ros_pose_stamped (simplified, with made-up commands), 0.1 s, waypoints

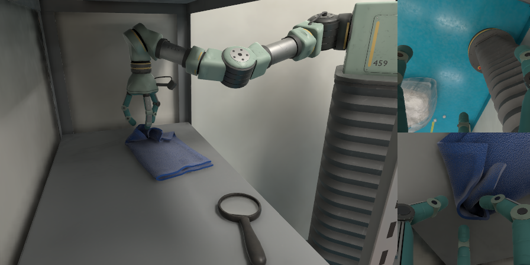R 434 -667 1014, 1 -1 -100, 99 -12 1, 50, tips 0 -33 147, 29 17 147, -29 17 147. L 418 141 1151, 0 0 -100, 0 -100 0, 142, tips 0 82 147, 71 -41 147, -71 -41 147. Camera 1093 -154 1275, -84 -42 -34, -44 90 0
right_pose: {position: {x: 0.4338, y: -0.6665, z: 1.0142}, orientation: {x: 0.749, y: 0.662, z: 0.000, w: 0.005}}
right_gripper: {position: 0.0504}
right_thumb: {thumb_x: 0.0000, thumb_y: -0.0333, thumb_z: 0.1466}
right_index: {index_x: 0.0285, index_y: 0.0169, index_z: 0.1465}
right_middle: {middle_x: -0.0287, middle_y: 0.0167, middle_z: 0.1467}
left_pose: {position: {x: 0.4180, y: 0.1406, z: 1.1515}, orientation: {x: -1.000, y: -0.001, z: 0.001, w: 0.000}}
left_gripper: {position: 0.1421}
left_thumb: {thumb_x: 0.0000, thumb_y: 0.0820, thumb_z: 0.1466}
left_index: {index_x: 0.0711, index_y: -0.0410, index_z: 0.1465}
left_middle: {middle_x: -0.0711, middle_y: -0.0410, middle_z: 0.1465}

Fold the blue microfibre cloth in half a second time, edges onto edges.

right_pose: {position: {x: 0.4339, y: -0.6666, z: 1.0252}, orientation: {x: 0.747, y: 0.660, z: -0.001, w: 0.073}}
right_gripper: {position: 0.0502}
right_thumb: {thumb_x: 0.0000, thumb_y: -0.0331, thumb_z: 0.1466}
right_index: {index_x: 0.0283, index_y: 0.0169, index_z: 0.1465}
right_middle: {middle_x: -0.0293, middle_y: 0.0172, middle_z: 0.1465}
left_pose: {position: {x: 0.4182, y: 0.1416, z: 1.1513}, orientation: {x: -1.000, y: -0.001, z: 0.001, w: 0.000}}
